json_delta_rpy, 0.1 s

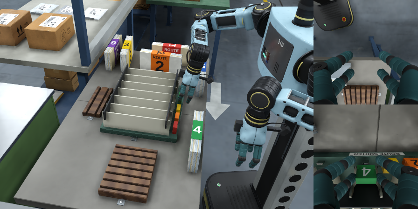R 400 -113 55, 17 -5 -98, 26 97 0, 33, tips 19 -25 131, 19 25 131, -19 25 132, -19 -24 132. L 309 343 182, 0 0 -100, 25 97 0, 43, tips 19 30 131, 19 -30 131, -19 -29 131, -19 30 132. Base. Camera 625 881 811, -8 -78 -62, -100 8 2

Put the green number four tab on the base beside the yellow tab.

{"right": {"position": {"x": -0.1, "y": -0.3, "z": -2.4}, "grip": 0.29, "ring": {"ring_x": 0.0, "ring_y": -0.2, "ring_z": -1.0}}}
